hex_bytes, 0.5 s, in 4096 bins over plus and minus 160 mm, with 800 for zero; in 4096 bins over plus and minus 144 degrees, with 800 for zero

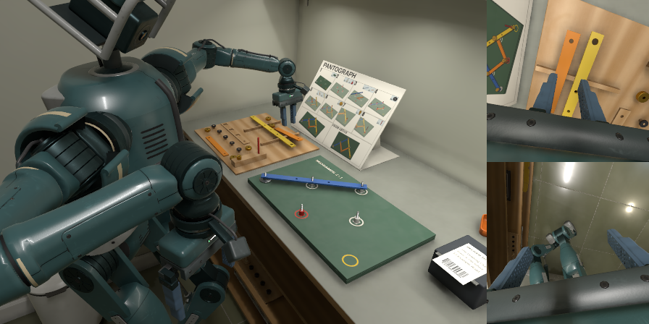R -73 445 376, -1 100 0, -58 0 -82, 110. L 159 589 1271, 7 99 -10, -85 1 -53, 32. Base. Camera 676, -2 52 86, 100 3 0

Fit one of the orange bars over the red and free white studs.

80080080080080080000067278199B7F780A82EB5B800800800
